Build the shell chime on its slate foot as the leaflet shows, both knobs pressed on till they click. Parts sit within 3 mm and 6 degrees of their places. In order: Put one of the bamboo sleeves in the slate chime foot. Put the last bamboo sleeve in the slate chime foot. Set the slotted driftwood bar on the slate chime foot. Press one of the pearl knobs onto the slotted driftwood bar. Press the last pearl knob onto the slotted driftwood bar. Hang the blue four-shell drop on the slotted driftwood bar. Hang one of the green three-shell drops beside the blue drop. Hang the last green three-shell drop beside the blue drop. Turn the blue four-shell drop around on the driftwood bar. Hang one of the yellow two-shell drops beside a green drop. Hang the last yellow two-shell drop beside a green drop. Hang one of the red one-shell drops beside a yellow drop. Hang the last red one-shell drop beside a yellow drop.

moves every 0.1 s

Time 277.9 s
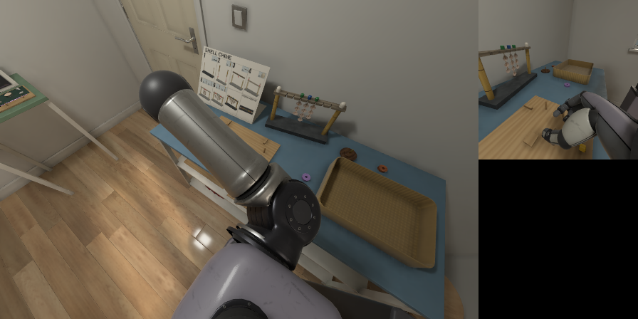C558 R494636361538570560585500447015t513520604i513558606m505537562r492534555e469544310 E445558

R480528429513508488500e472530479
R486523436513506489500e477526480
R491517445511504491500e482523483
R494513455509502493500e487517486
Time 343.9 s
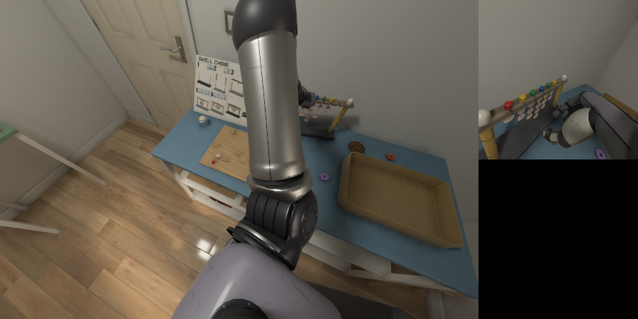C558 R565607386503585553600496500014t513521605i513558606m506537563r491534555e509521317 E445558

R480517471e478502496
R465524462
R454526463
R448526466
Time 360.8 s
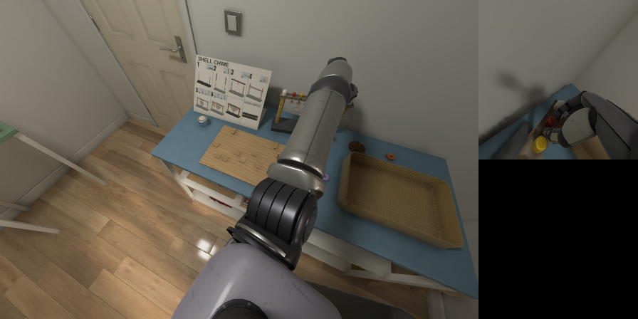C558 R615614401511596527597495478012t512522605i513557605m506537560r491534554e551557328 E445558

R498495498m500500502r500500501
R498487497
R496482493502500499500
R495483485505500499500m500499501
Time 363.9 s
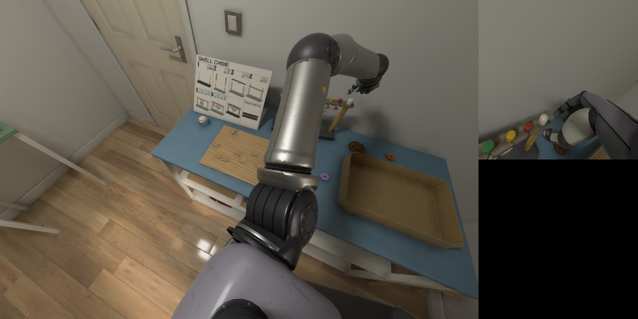C558 R616598393495592539596493528013t512521605i513558605m506536562r491534555e534538328 E445558

R500537534490483499500
R497535520493487499500
R496524509496492499500
hold
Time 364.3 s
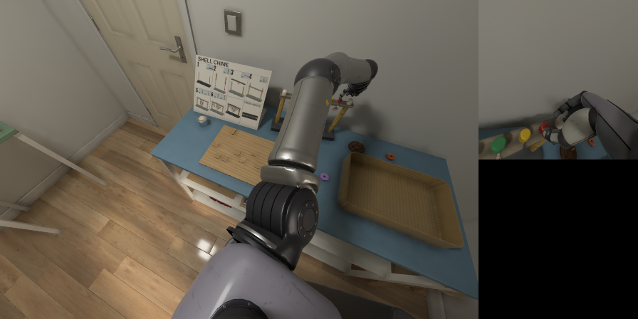C558 R615608400491595530591495541013t512521605i513558605m506536562r491534555e541549330 E445558

hold
hold
hold
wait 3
R499505500
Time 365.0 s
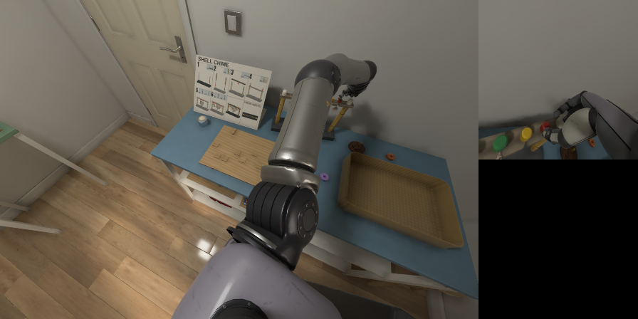C558 R615609400491595530591495541013t512521605i513558605m506536562r491534555e542550330 E445558

R499511501500499500500
R499514501
R499513501
R498509500
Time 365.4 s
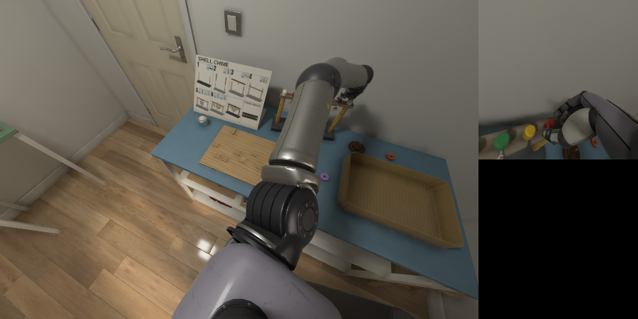C558 R615613401491595530591495542013t512521605i513558605m506536562r491534555e543552330 E445558

hold
hold
Rt500505500i499497500
Rt500506500i499496500
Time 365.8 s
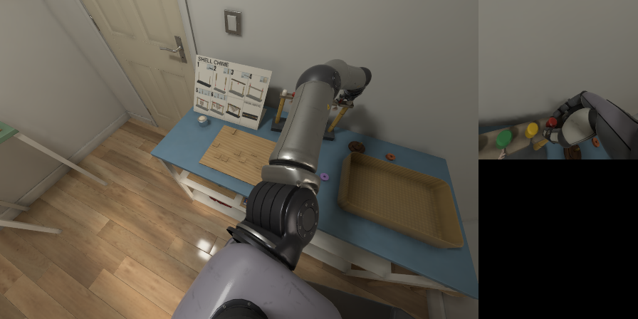C558 R615614401491595530591495542011t512523605i513557605m506536562r491534555e543552331 E445558

Ri500496500
Rt500505500i501495500
Rt500505500i500495500
Rt500500499i500495500
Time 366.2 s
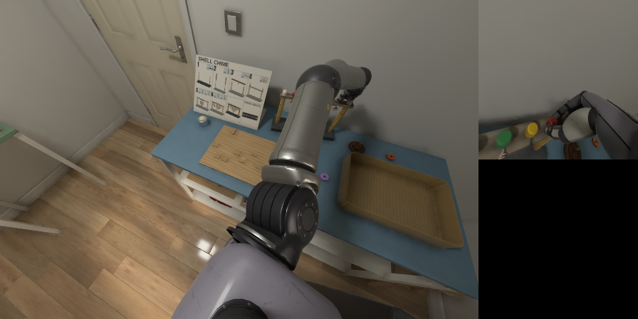C558 R615614401491595530591495542005t512527605i513553606m506536562r491534555e544552331 E445558

Rt500504499i500497499
Rt501506498i501496498m500500498r500500498
Rt501508498m500500497
R499499498i501496499r500500497
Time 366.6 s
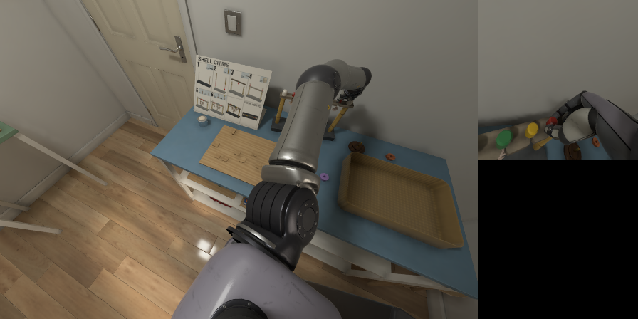C558 R615614401491595530591496542004t513527604i513552605m506536560r491534554e544552331 E445558

Rt500506499m500500497
hold
Ri500495499r500501499
hold
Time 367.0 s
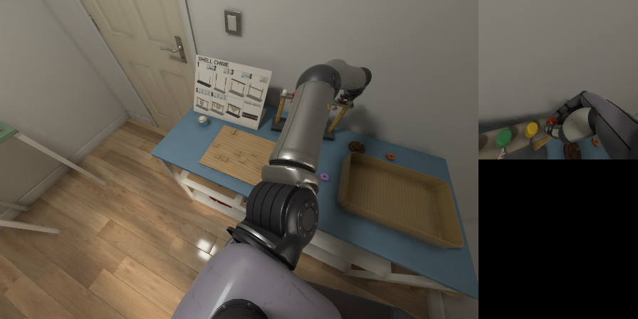C558 R615614401491595530591495542004t513528605i513552605m506536558r491534552e544552331 E445558

hold
R499499499500507500500
R498499499500513500500
R498499499500513500500
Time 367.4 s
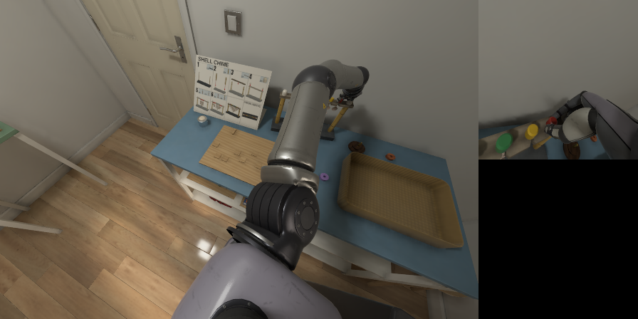C558 R615614401493595531594496534004t512528605i513552606m506536558r491535551e542553332 E445558

hold
R499499498
hold
hold
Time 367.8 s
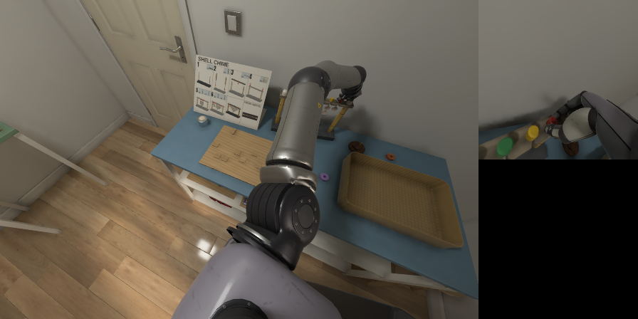C558 R615614401494595531595496530004t512528605i513552606m506536558r491535551e540554332 E445558

hold
Rt501504499i501496499
Rt500501500i500499500
Rt500499500i500501500
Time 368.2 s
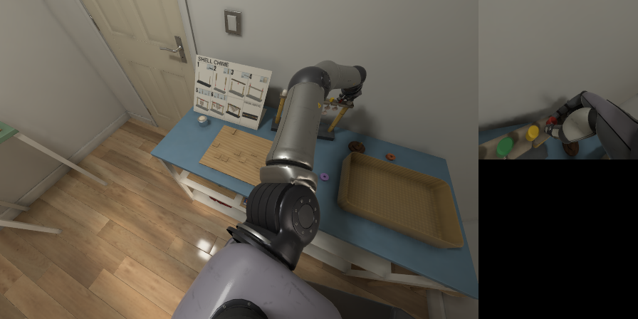C558 R615614401495595531595496530005t512527605i513553606m506536558r491535551e540554332 E445558

Rt500498500i500502500
Rt500497500i500503500
Rt500496500i500505500
Rt500495500m500500502r500500502
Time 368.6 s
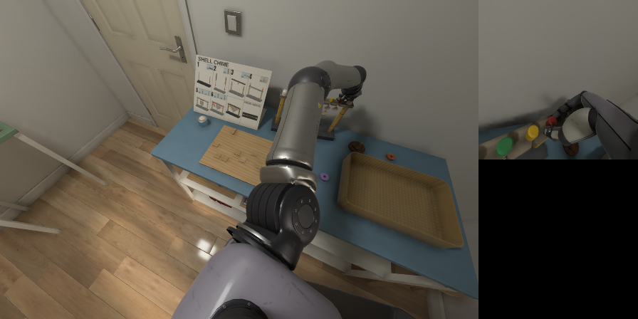C558 R615614401494595531595496530010t512524605i513557606m506536558r491535551e540554332 E445558

Ri499502500r500499503
Rm500499503
Rm499500502r500500502
Ri500499500
Rm500501501r500500501
R499498499m500501501
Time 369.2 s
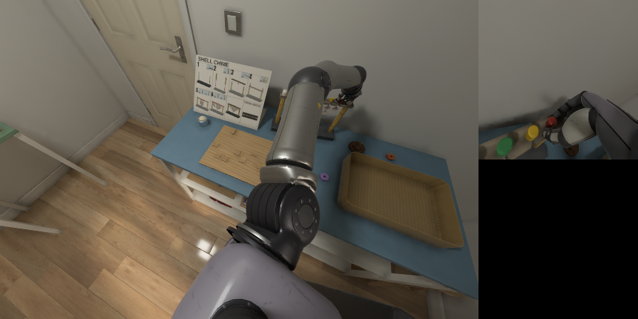C558 R615614401494595531595496530013t512521605i512558606m505536561r491534555e540554332 E445558

R499491498
R498484495500501500500m500500501
R493481486503504500500
R486481475506508501500
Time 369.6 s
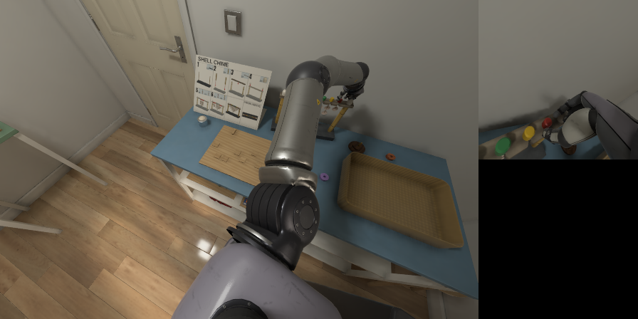C558 R614610399495594533596495528013t512521605i512558606m505536562r491534555e538551332 E445558

R478484463509513501500
R473486454511516502500
R472488451512517502500
R473490452511516502500
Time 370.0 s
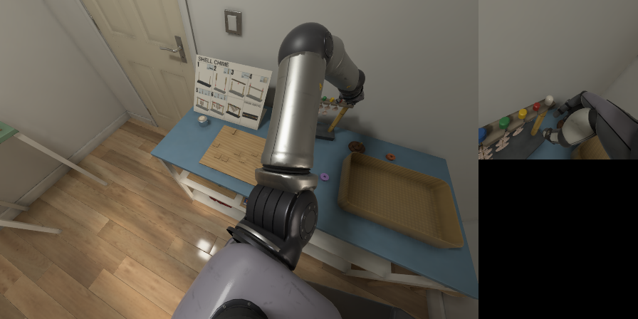C558 R606605386500589545599495510013t512521605i512557606m505536562r491534555e529534327 E445558

R478493460508513502500
R486497474
hold
hold
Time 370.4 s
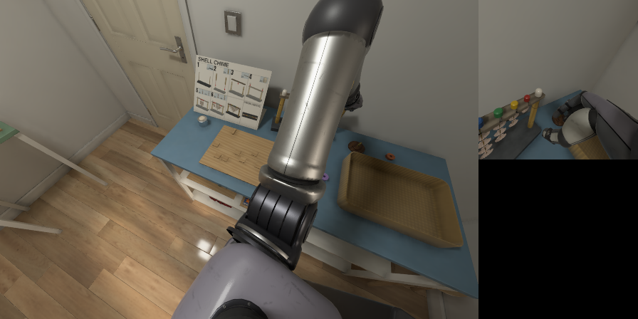C558 R602604378503587550600496501013t512521605i512557606m505536562r491534555e534521316 E445558

R498500500500501500500
hold
hold
hold
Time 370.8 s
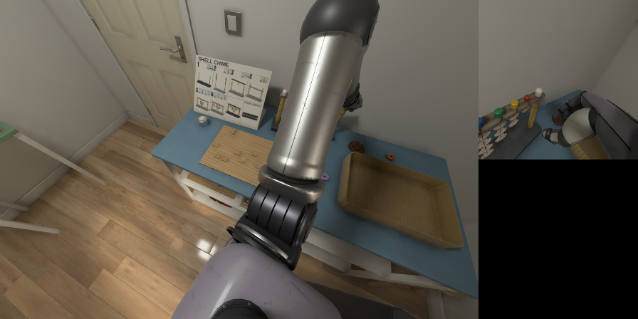C558 R602604378503587550600496500013t512521605i512557606m505536562r491534555e533521316 E445558

hold
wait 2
R500499500
hold
hold
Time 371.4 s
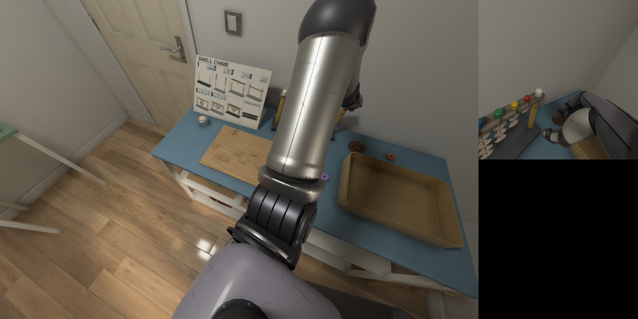C558 R602604378503587550600496500013t512521605i512557606m505536562r491534555e533521317 E445558

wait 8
R498499499
hold
hold
hold
R492500496502500500500t500498500i500502500
R485501493503500500500t500490500i500511500e518488481
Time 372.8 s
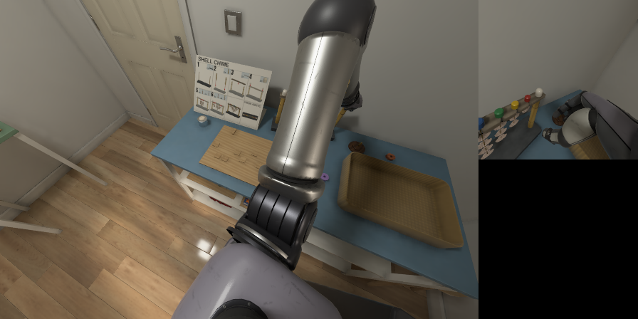C558 R601604378503586550600496500014t512520605i512558606m505536562r491534555e534521315 E445558

R479501492505500500500t500481500i500519500e512487482
R476501491505500500500t500475499i500525499e501491489
R474501493505499500500t501478498i501520498e496492492
R475501493505499500500t501485498i501513498e494493494
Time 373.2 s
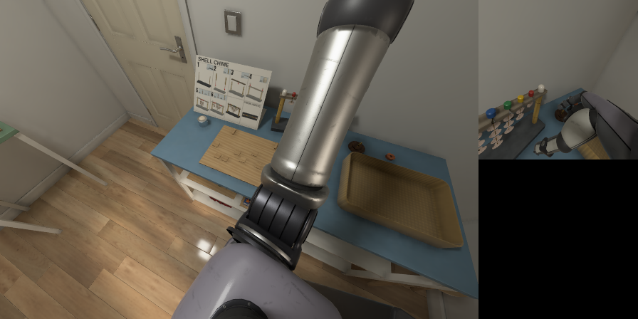C558 R594604376503584555600496500050t512497605i512583605m505536562r491534555e536516310 E445558

R476501492505500500500e493494495
R476501491505500500500i500503499e493494495
R476501491505500500500e491495496
R477501492504500500500e490496498
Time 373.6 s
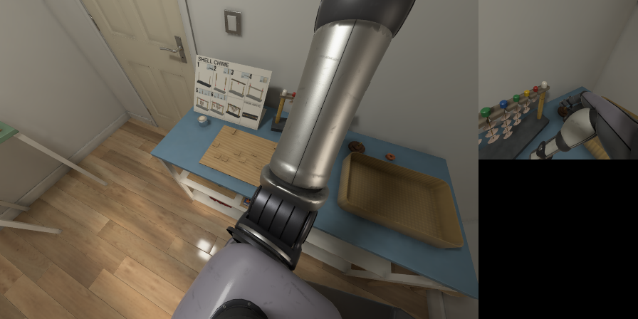C558 R587605373503580560600496500060t513489603i513587604m505536562r491534555e534514308 E445558

R483501495503500500500e492497499
hold
hold
R499499499
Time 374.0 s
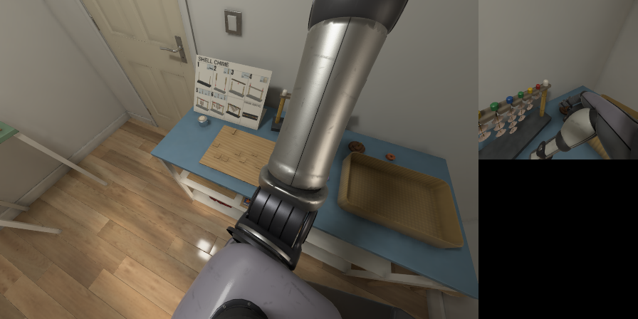C558 R583605372503579562600496500059t513489603i513586605m505536562r491534555e532513308 E445558

hold
hold
hold
hold
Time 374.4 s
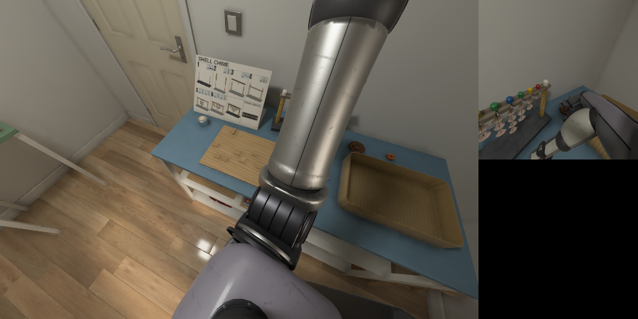C558 R583605372503579562600496500059t513489603i513586605m505536562r491534555e532513308 E445558

hold
hold
hold
hold
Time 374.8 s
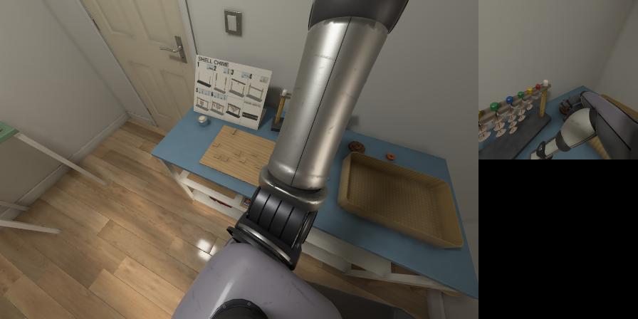C558 R583605372503579562600496500059t513489603i513586605m505536562r491534555e532513308 E445558

done
